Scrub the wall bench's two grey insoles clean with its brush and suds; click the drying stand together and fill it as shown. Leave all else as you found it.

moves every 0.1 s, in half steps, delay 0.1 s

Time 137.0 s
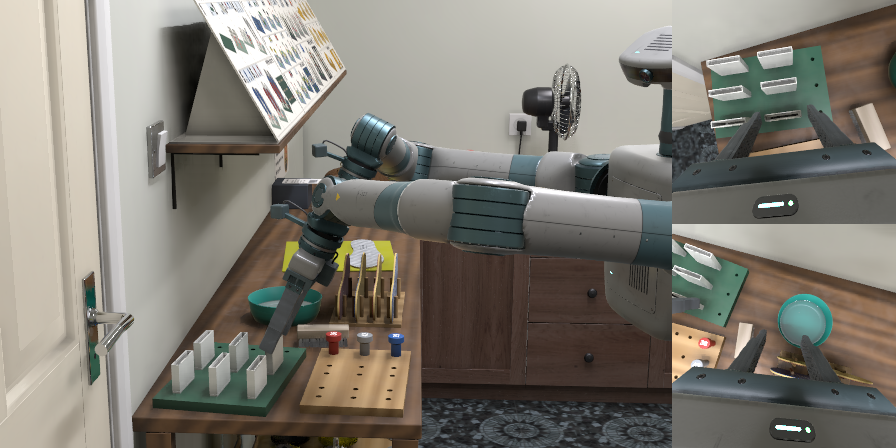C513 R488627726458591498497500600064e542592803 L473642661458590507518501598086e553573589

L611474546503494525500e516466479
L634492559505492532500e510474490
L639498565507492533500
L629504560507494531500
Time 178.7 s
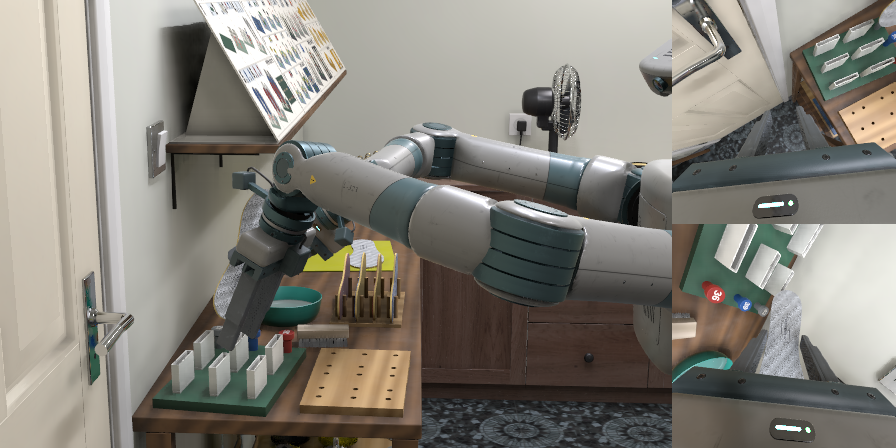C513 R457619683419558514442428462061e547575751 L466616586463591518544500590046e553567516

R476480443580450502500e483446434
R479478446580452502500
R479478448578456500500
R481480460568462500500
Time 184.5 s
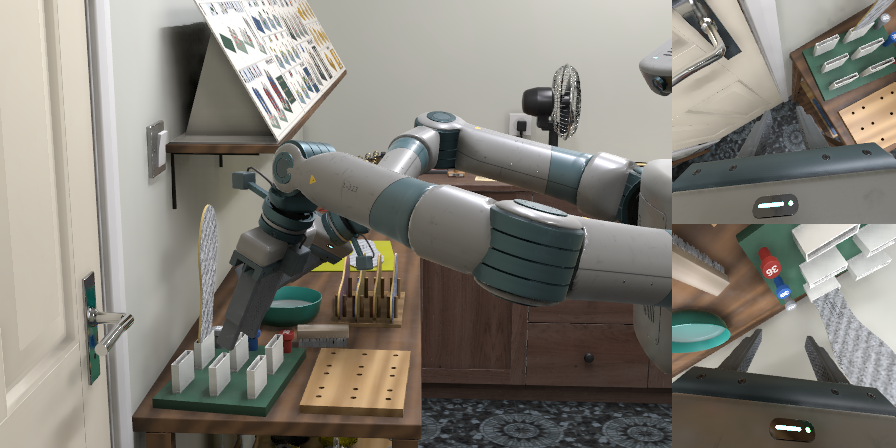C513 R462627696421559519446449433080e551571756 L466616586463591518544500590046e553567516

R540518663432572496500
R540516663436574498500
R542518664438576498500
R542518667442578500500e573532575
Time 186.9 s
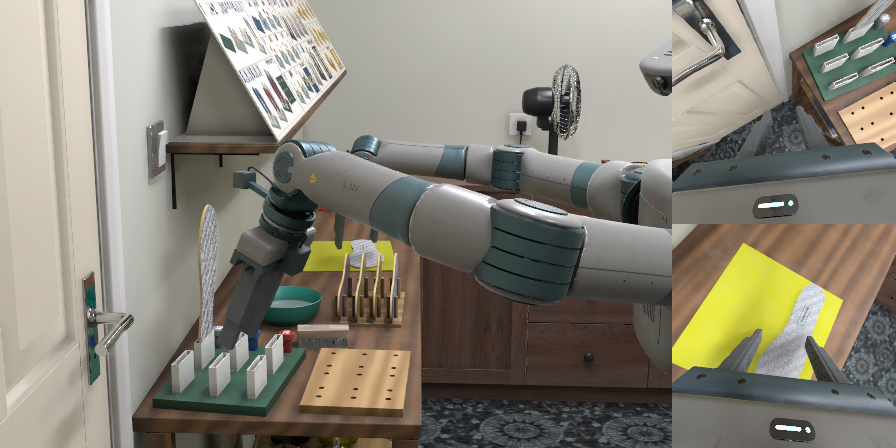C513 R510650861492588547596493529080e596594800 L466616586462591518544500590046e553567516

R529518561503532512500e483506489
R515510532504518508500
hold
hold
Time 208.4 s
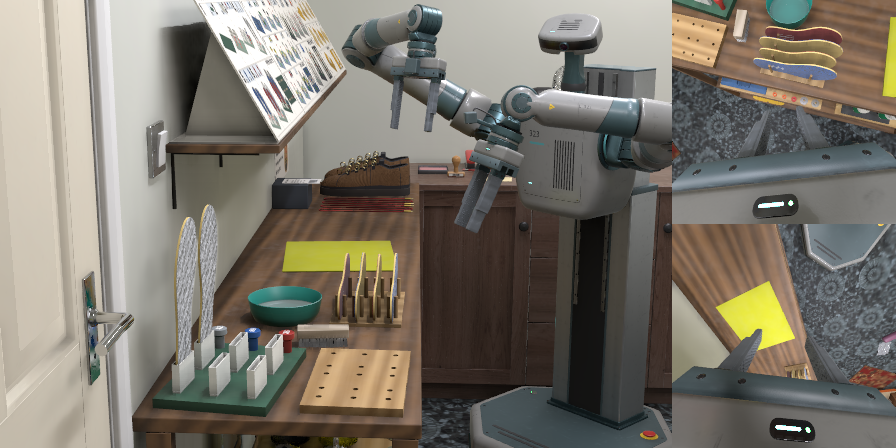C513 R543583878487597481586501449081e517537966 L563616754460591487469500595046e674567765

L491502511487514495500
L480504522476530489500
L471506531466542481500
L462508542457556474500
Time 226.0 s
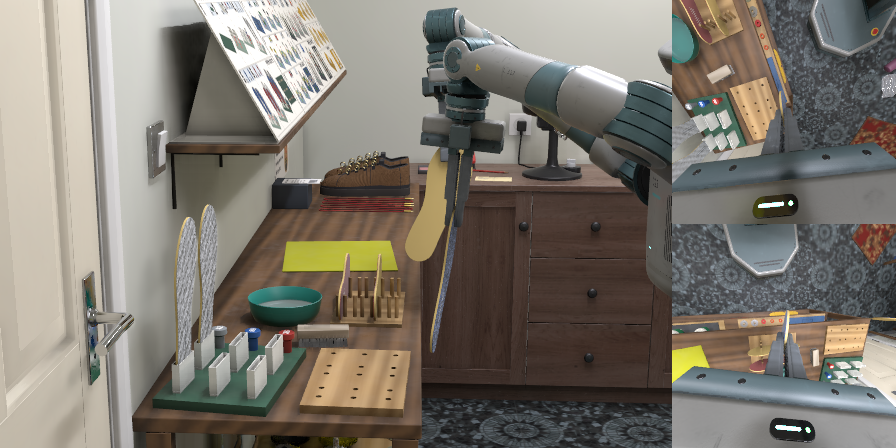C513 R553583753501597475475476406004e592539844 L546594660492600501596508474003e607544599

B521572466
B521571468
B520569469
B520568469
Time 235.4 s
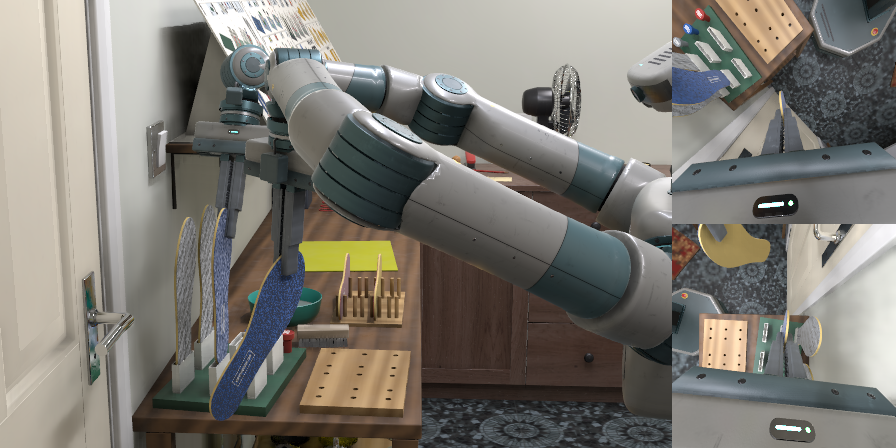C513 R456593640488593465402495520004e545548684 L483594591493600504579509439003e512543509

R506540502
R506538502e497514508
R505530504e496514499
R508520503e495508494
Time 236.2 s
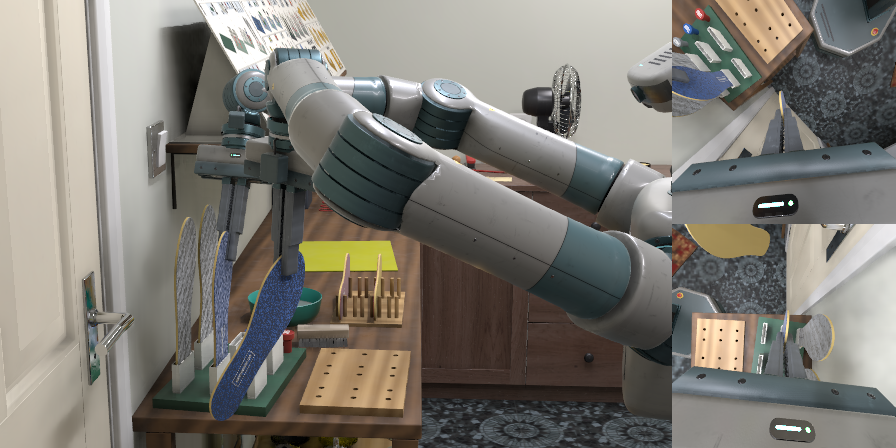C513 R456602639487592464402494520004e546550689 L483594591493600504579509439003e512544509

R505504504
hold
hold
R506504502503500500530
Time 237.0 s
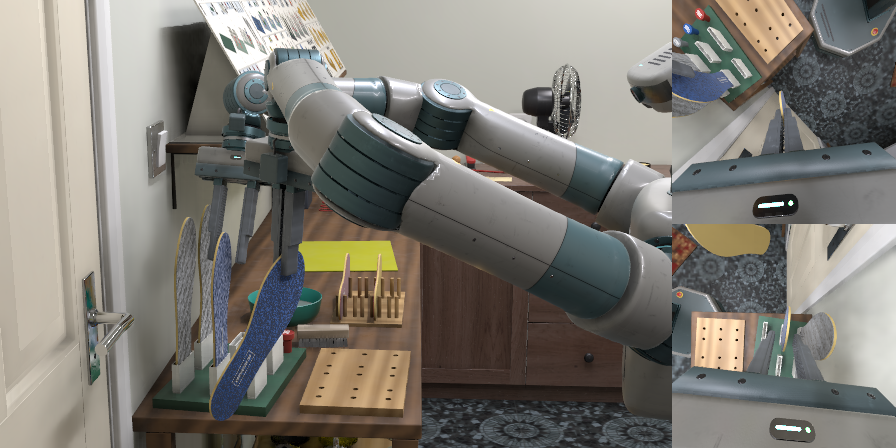C513 R456603640488593464402494520034e546551690 L482594591493600504579508439003e512544509

R504486495
R503474492
R503458487
R505440484
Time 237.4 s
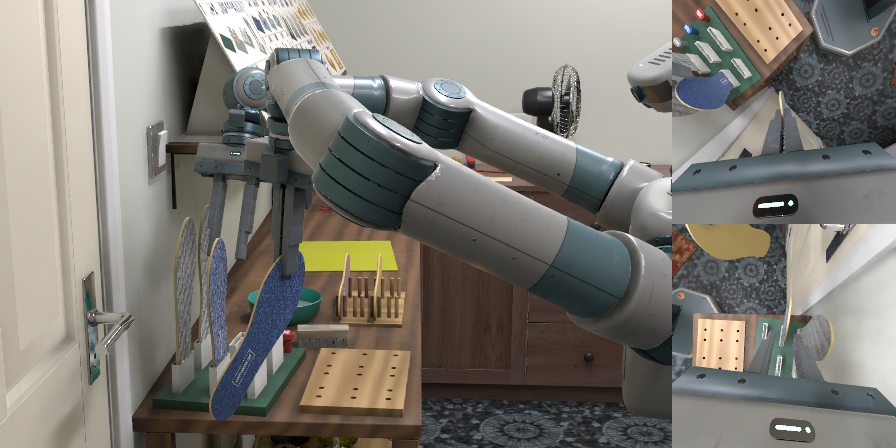C513 R456601639488593464402495520034e546550688 L483594591493600504579508439003e512544509

R509428482
R526430492503502502500e519460489
R544444512506506505500 L502496504
R570470540508508506500 L501494516503498500500
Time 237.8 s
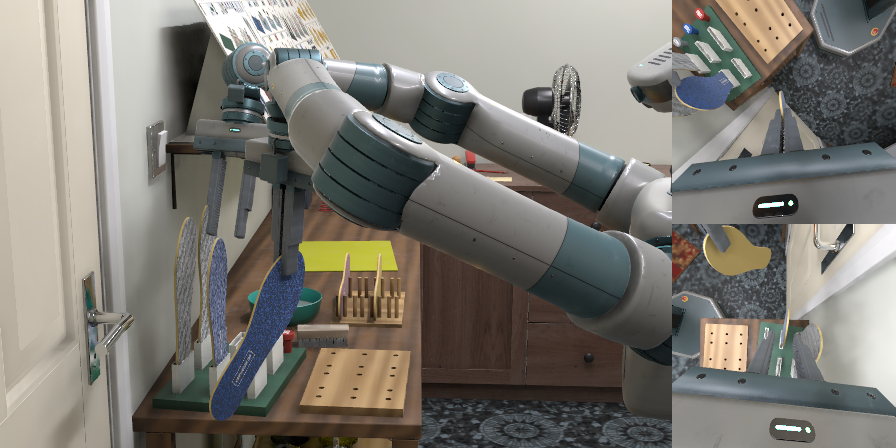C513 R457590636487593464402494520034e546546683 L482594591493600504579508439003e512543509

R590498563508508506500 L500488533508494499500
R601530582506504505500e584472634 L493480561516490495500
R604552594e585490635 L487472591526484492500
R602568600500498500500e585510632 L481468622534480489500
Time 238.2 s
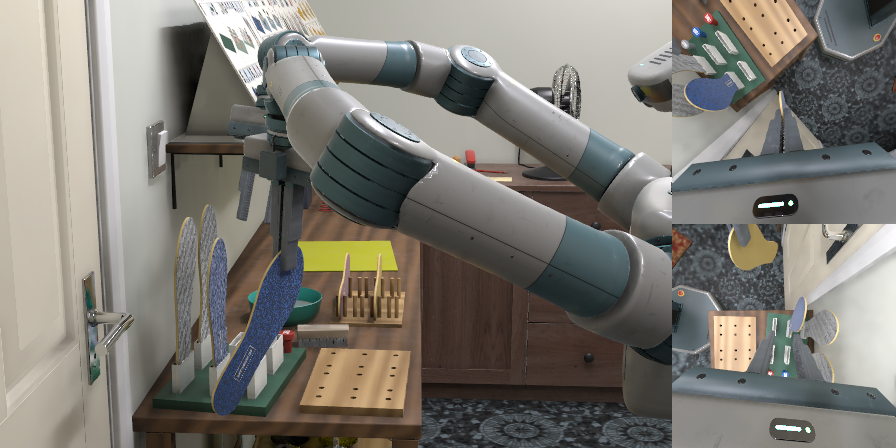C513 R470588644482594470404489524034e559536701 L482592595493599508580510442003e511543511

R601576604497498498500e580530628 L476464644541474486500
R599580607495496496500e578544621 L477466657545474484500
R593580608494494495500e575552612 L476466661546472483500
R585576602493494492500 L476472661548474481500
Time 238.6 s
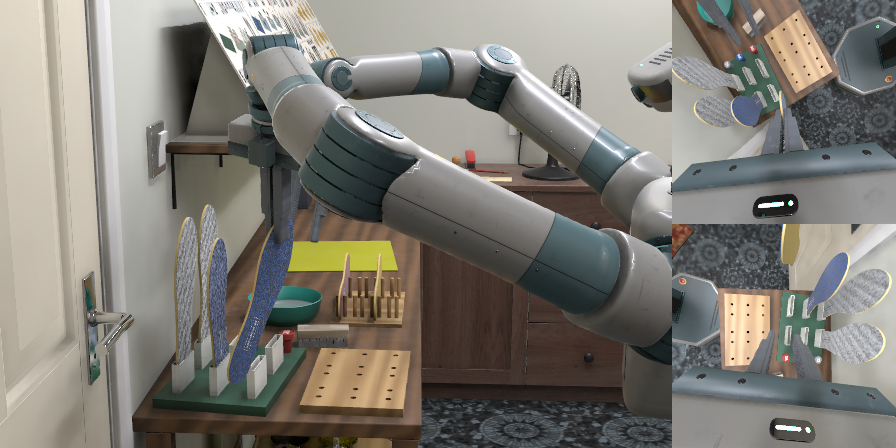C513 R486600662482593469403489523034e573539724 L478587618499596528588514455003e508544521

R573568592493494492500 L474476657546474480500e472532575
R554554570495496494500 L476488644542476479500e473540567
R537540550496496495500 L480494624536480480500e477542558
R522522524 L486504593529486485500e480540545
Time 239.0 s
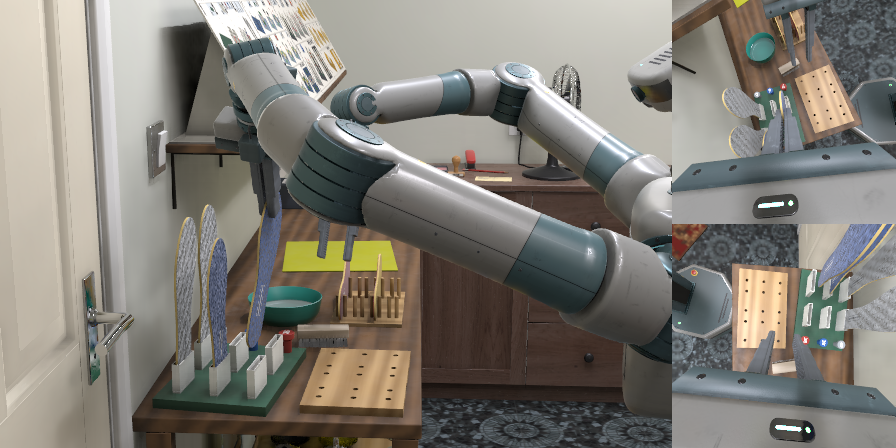C513 R499613678486593465402493521034e585548739 L473583644504586552595512473003e503549534

L490508561521490489500
R504500501 L494510533
L499508514
R501496498500500500500
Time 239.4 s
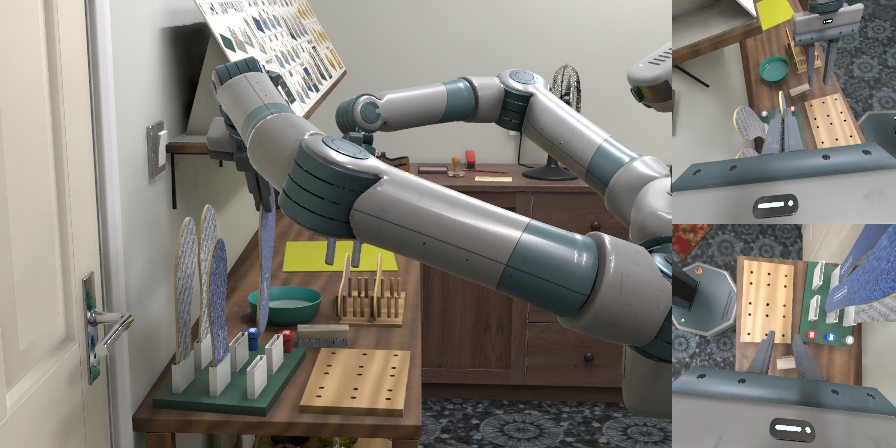C513 R501616681488592464402495520034e587550742 L471585658506577563598508481003e501554540

R501498498
hold
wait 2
L502498497
hold
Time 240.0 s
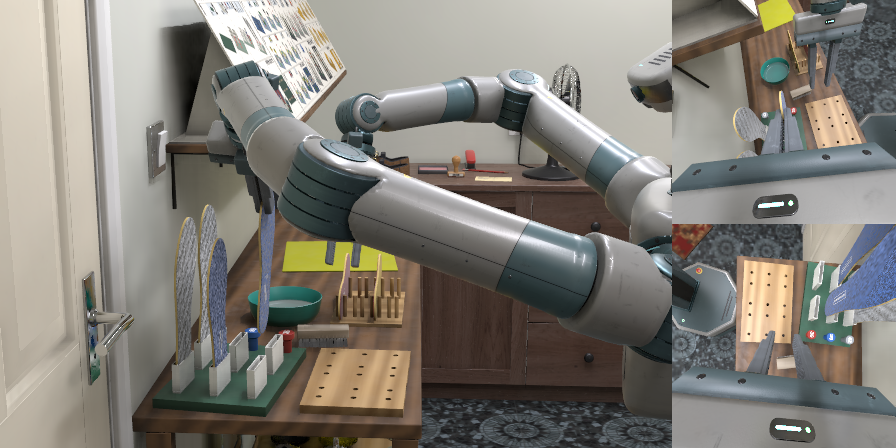C513 R501616681488592464402495520034e587550742 L471585658506577564598508481003e500555540

R501498496 L502498494
hold
hold
L502498497501500498500
hold
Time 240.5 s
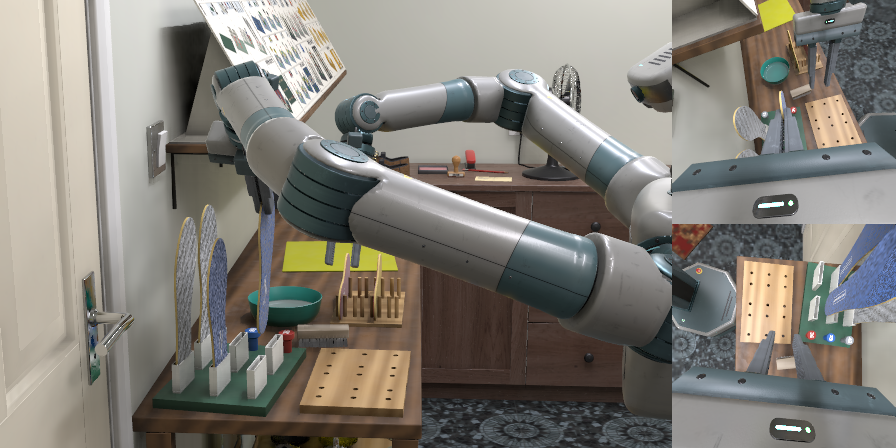C513 R501616681488592464402495520034e587550742 L471585658506577564598508481003e500555539

R501498498
hold
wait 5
L496498502
L488498503499500502500
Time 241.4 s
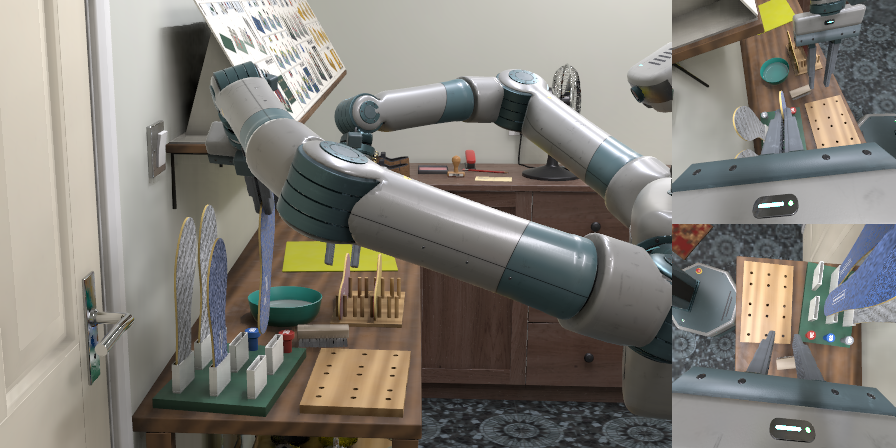C513 R501616681488592464402495520034e587550742 L471585658507577564598507481003e500555539

L475500506
L467500507500500503500
L464502507500500503500
L464500507
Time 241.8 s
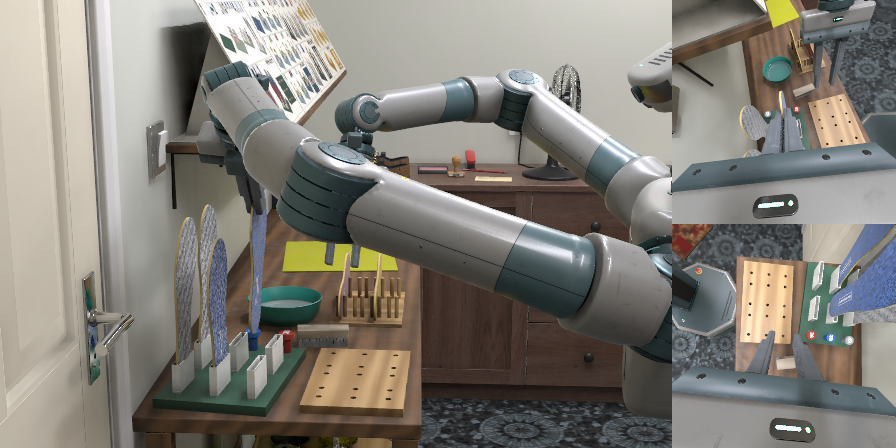C513 R501616681488592464402495520034e587550742 L466586659506577564598508481003e500556542

L472500506500500503500
L483502502500498503500
L494506501
L501510498
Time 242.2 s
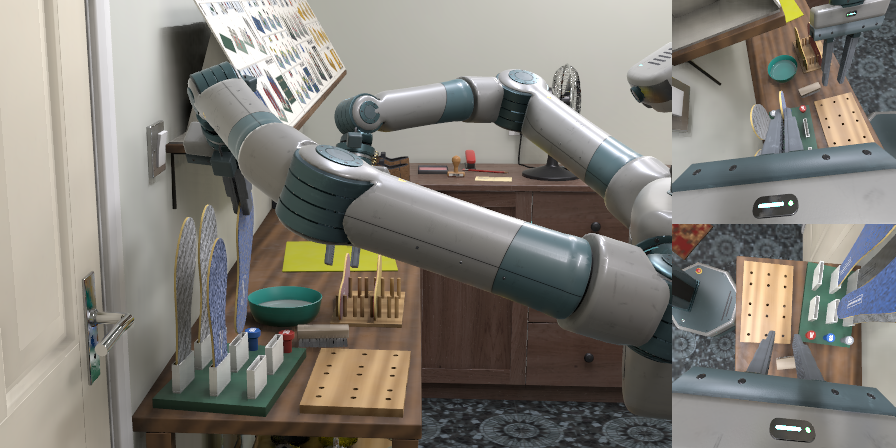C513 R501616681488592464402495520034e587550742 L461586660505577564598509481003e499557546

L504514498e496504505
L502518497
L501516498
L501512498
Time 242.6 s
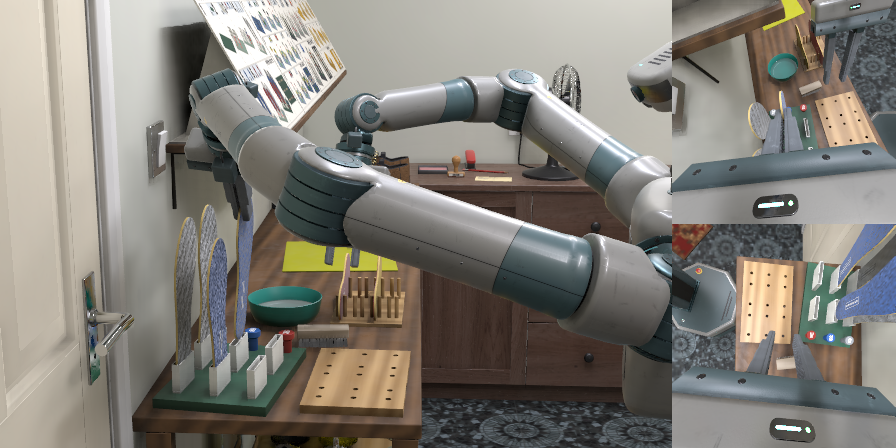C513 R501616681488592464402495520034e587550742 L462589660505577564598509482003e499557545

L501506498
L502502497
hold
hold
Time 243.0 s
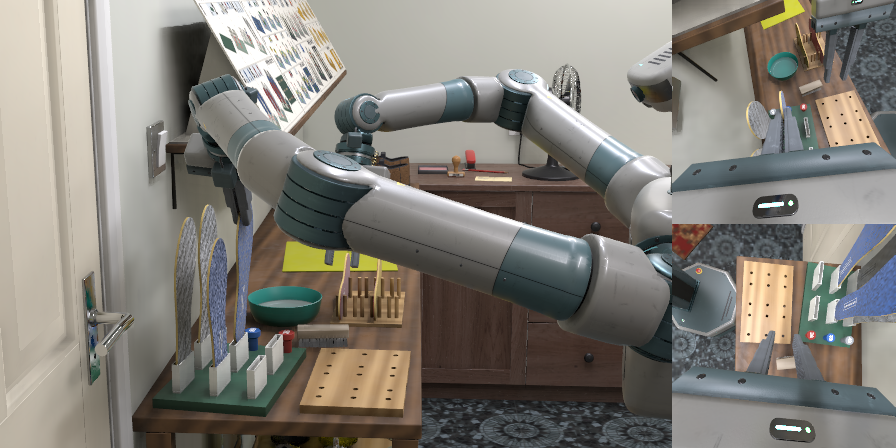C513 R501616681488592464402495520034e587550742 L461591660505577564598509482003e499558545

hold
L501508498
L501520498
L501534498
L501540498
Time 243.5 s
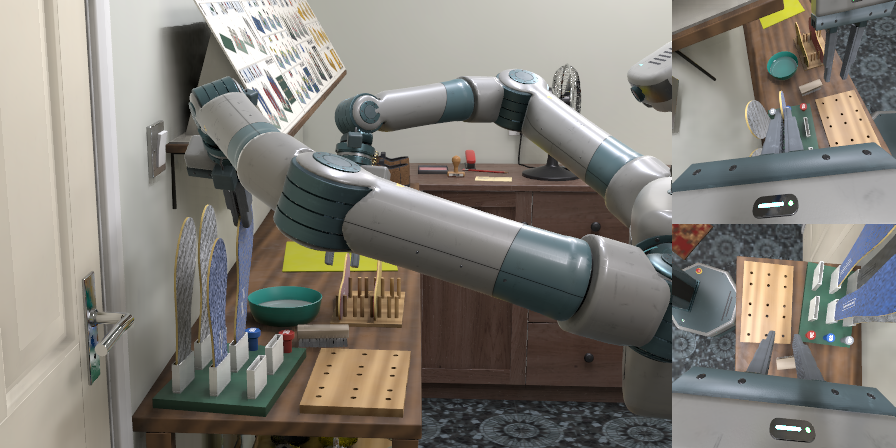C513 R501616681488592464402495520034e587550742 L462592660505577564598509482003e498559544

L502536497
L504528498
L503520500
L503516500
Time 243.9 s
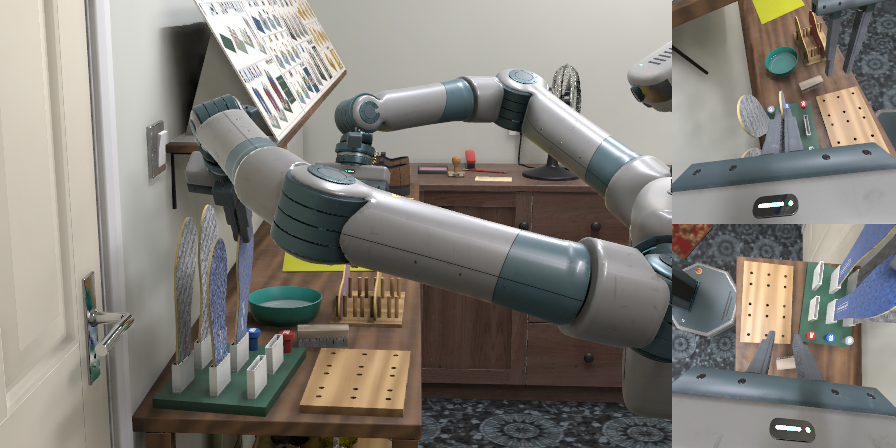C513 R501616681488592464402495520034e587550742 L461598660504577564598510482003e497563543

hold
hold
hold
hold
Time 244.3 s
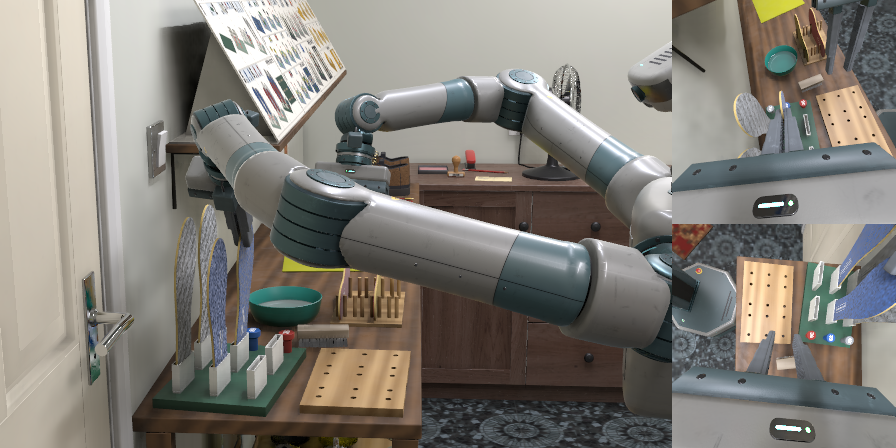C513 R501616681488592464402495520034e587550742 L462600660504577564598510481003e497564543

R506500499498508496500 L502504501500500500531
R512502501498518493500 L503502500
R525506504495536486500 L503500500
R536510505493550479500e525488510 L504490498e502492504
R548514507491566475500e534482511 L502486497
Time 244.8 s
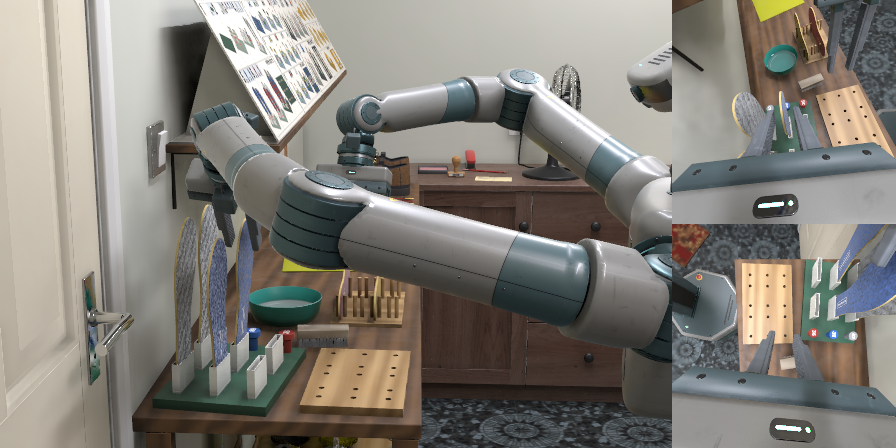C513 R502617682488592464404499529034e588550742 L461600660505577563598510481034e497564543

R553516511489576471500e540478511 L502482497
R557520511489582469500e541480512 L502470497
R557520511489584466500e540494516 L504454498500500503500
R557520511489584466500e540506521 L506434495501502506500
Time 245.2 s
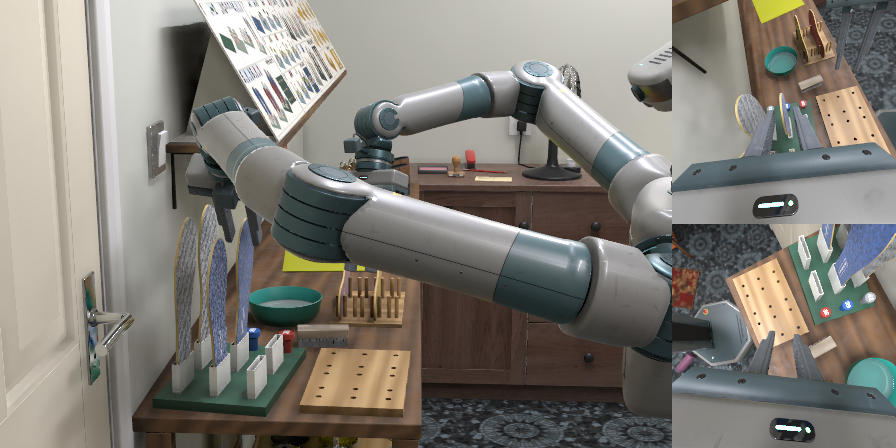C513 R511620683487592464425515564034e596546745 L462598660504577563598510481034e498562543

R557520511489584466500e539518525 L512426491499504512500
R557520511489586466500e539518525 L520438478496510525500
R555518510489584466500e538524527 L527460465492518542500
R552516508489578469500e536526525 L532494449486526563500
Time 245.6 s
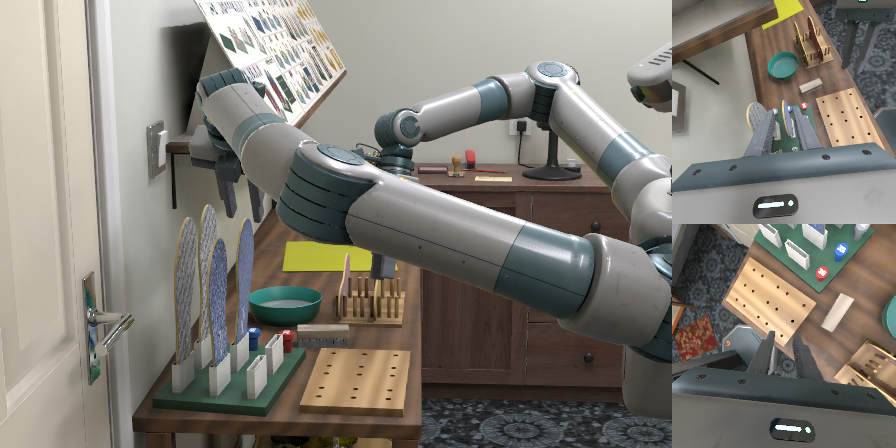C513 R520623686487592464469531590034e603547749 L463587659501578563597515479034e500555543

R548514507491570473500 L534520440481532576500
R536512505493554479500 L529540437476536583500
R526508502497536485500e513512510 L525550438472538585500
R514504501497520490500e502512507 L516560441465538584500
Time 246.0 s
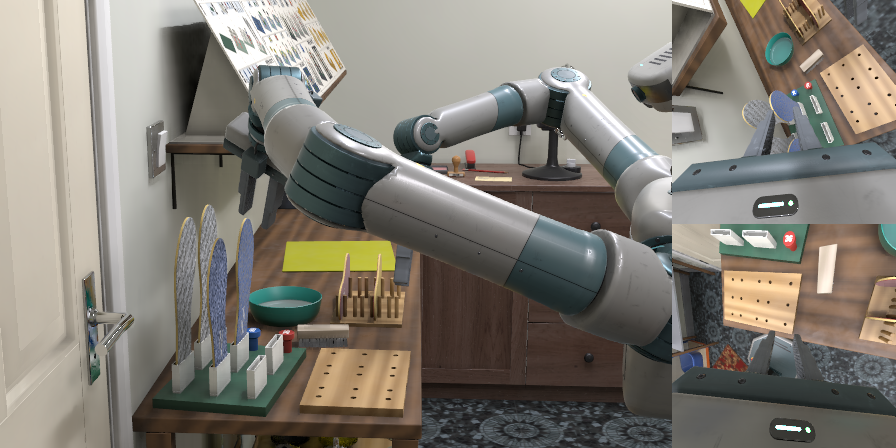C513 R528626687487592464515538591034e610550753 L468589650479580557578549461034e504549530

L510566442460536583500
L505570445454534581500
R501498498 L502572446451532579500
L501572447447530578500
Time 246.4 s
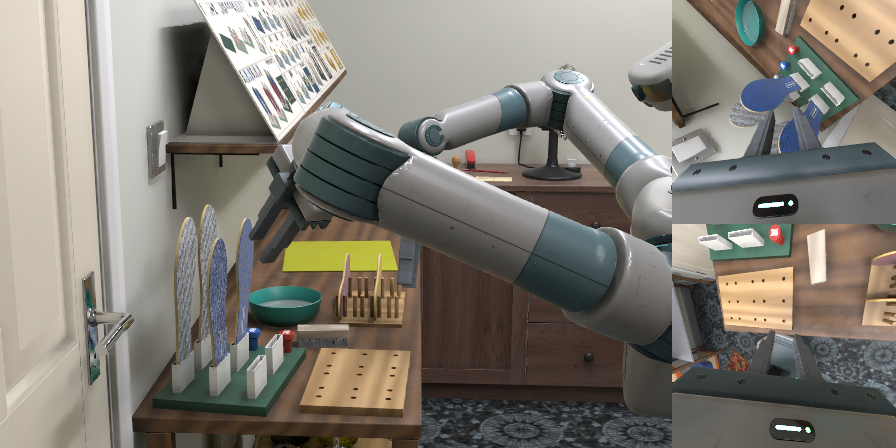C513 R530627688488592464524538589034e611552754 L470600640451574547537566435034e506545524

L499572449444528575500e496492540
L496570454443524570500
L492564461446520562500
L484556472457514548500
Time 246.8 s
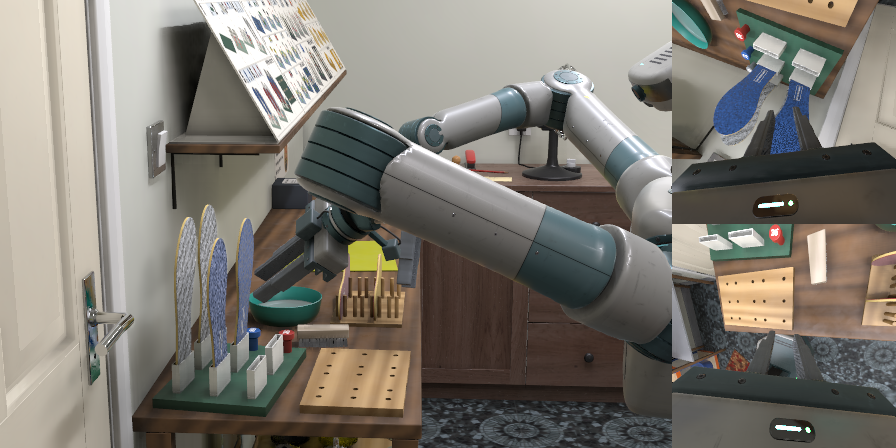C513 R530627688488592464524538589034e611552754 L470612632428560536497549413034e506544528

L479546484469508534500
L478532493482504519500
L484518498
L491506498
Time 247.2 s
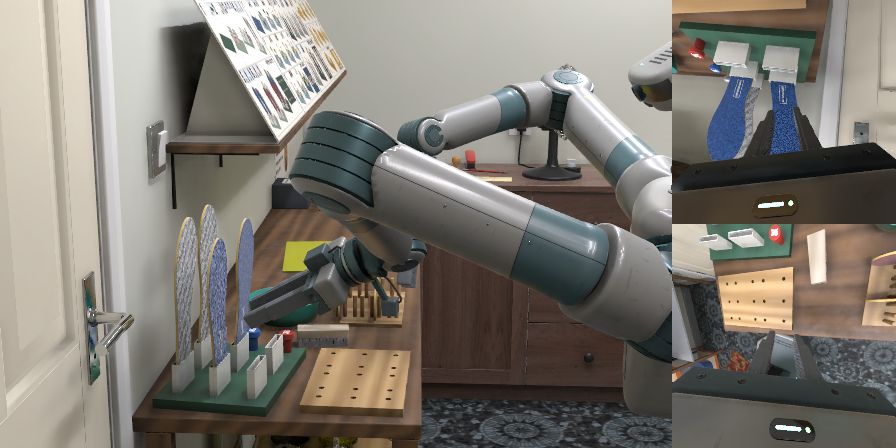C513 R530627688488592464524538589034e611552754 L466621629418549530482527405034e504547537

hold
hold
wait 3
L501498498
L500498500
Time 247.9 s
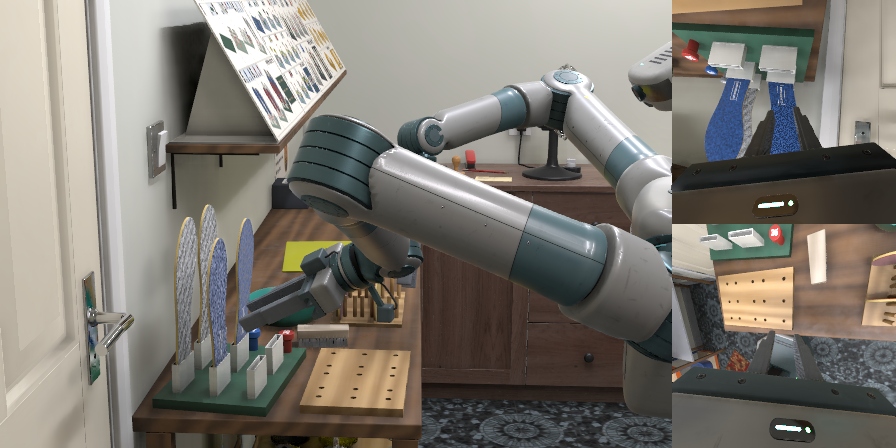C513 R530627688488592464524538589034e611552754 L465622629417548529481526405034e503547538

hold
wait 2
L497502500502500501500
L492506501
L482514506502500504500
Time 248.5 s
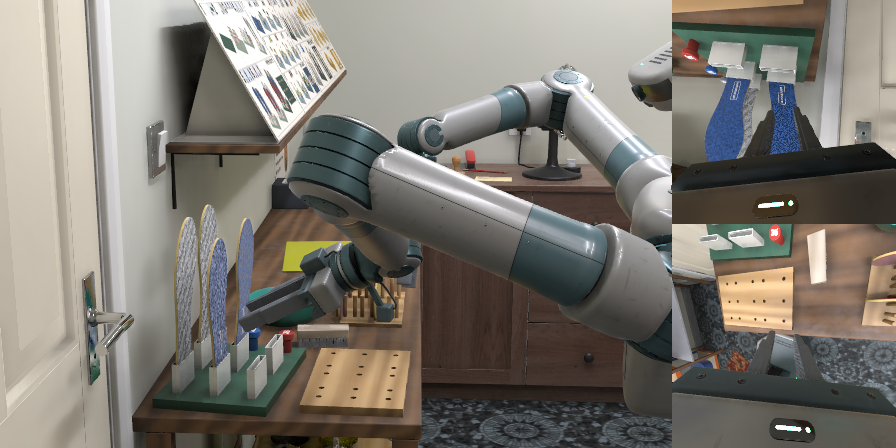C513 R530627688488592464524538589034e611552754 L465622629417548529481526405034e503548538

L474518510502500507500
L469522514504500508500
L465524513504498508500
L466522511
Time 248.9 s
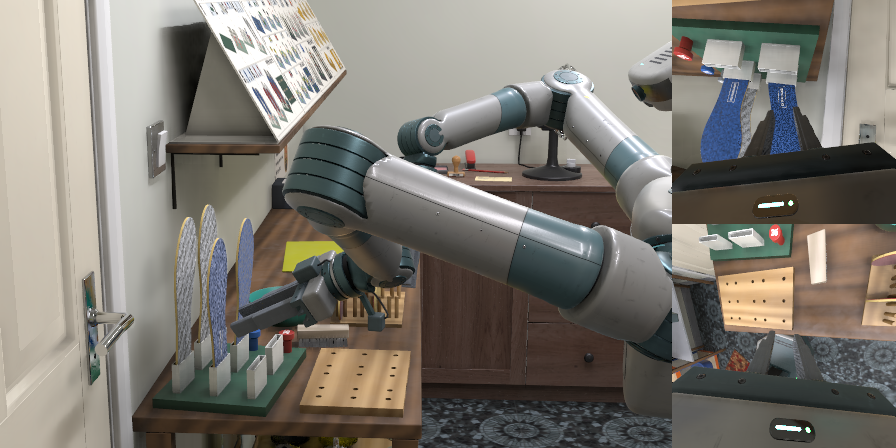C513 R530627688488592464524538589034e611552754 L461625631416545530481526405034e501552540

L466520511
L469516511e494516511
L470514509e495514509
L477510507e497512508
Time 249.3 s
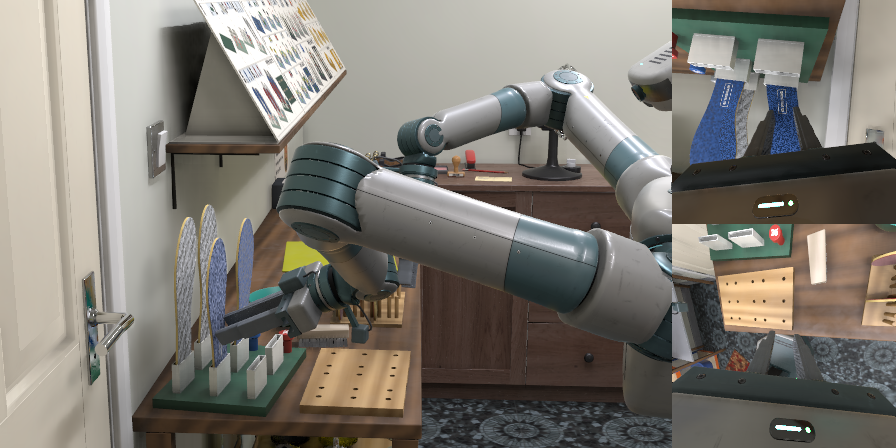C513 R530627688488592464524538589034e611552754 L455629633415543529481527406034e500556542

L482506504e496510505
hold
hold
hold
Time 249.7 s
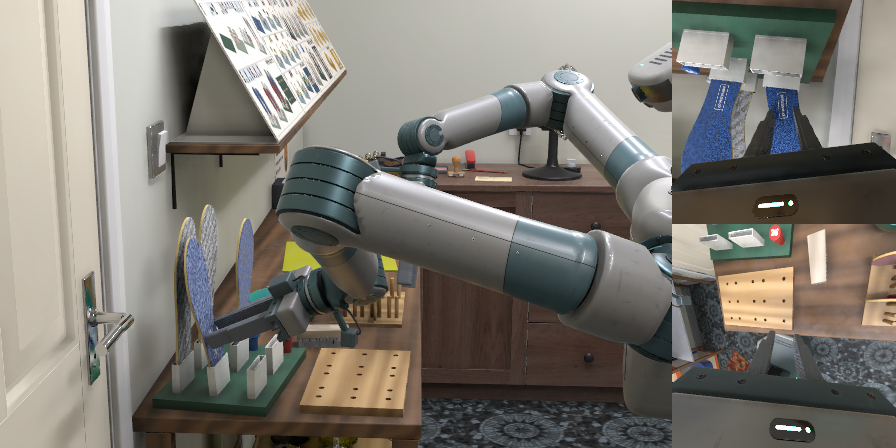C513 R530627688488592464524538589034e611552754 L451631635415543529481527406034e499557543

hold
L501500498500500500466
hold
hold
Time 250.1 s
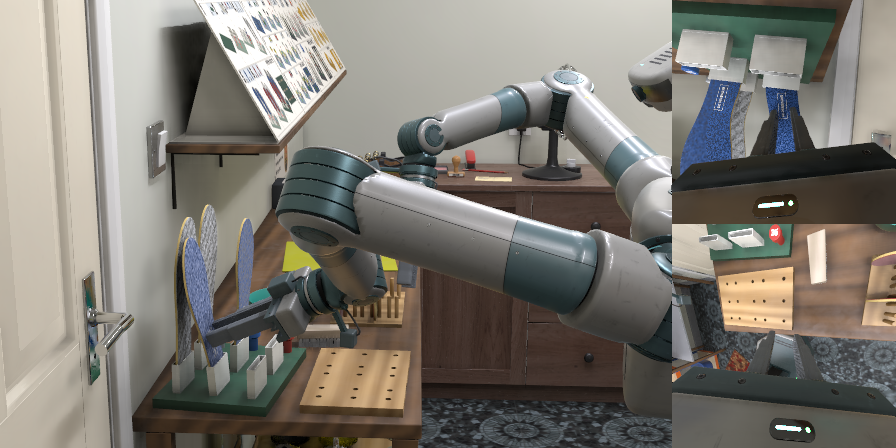C513 R530627688488592464524538589034e611552754 L451631635415543529481527406008e499557543

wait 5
L500496500499500502500
L502496501495500504500
L502496504490500503500
L504496505488500503500
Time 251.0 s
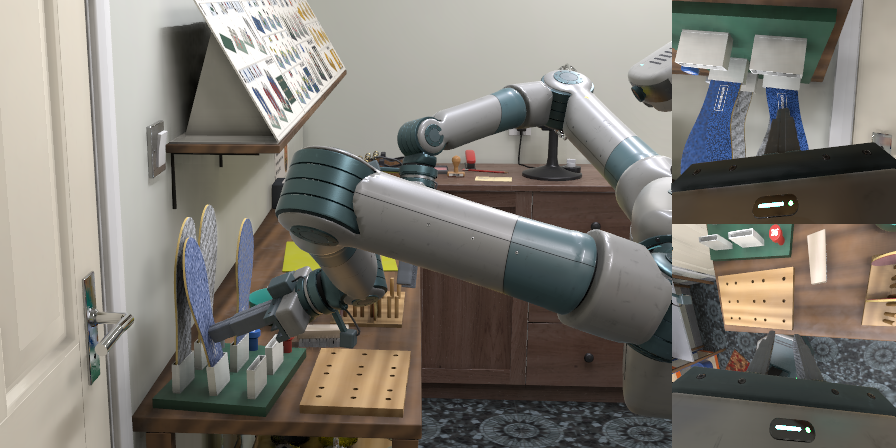C513 R530627688488592464524538589034e611552754 L451631635414543529481526405000e499557544

L502496507488500503500
L504498505488500503500
L502498504485500503500
L504498505486498502500
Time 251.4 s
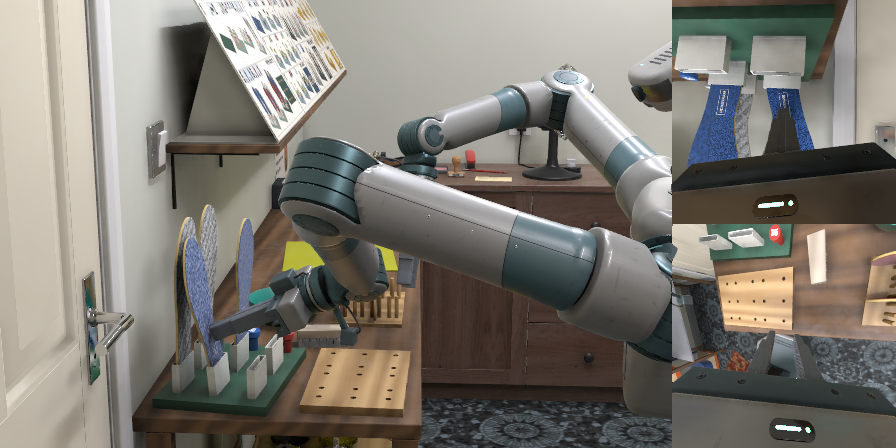C513 R530627688488592464524538589034e611552754 L451631636414543526480518404000e500555548

L502496504488498503500
L502498504490500503500
L500500503493500502500e497510510
L502500501494500501500e492522501
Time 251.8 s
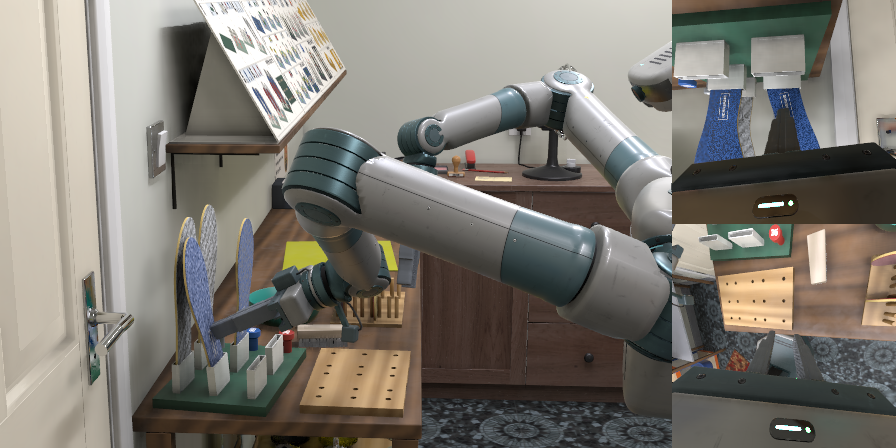C513 R530627688488592464524538589034e611552754 L451631637413544522481511402000e501553553

L501500498e489528494
hold
hold
L501498498
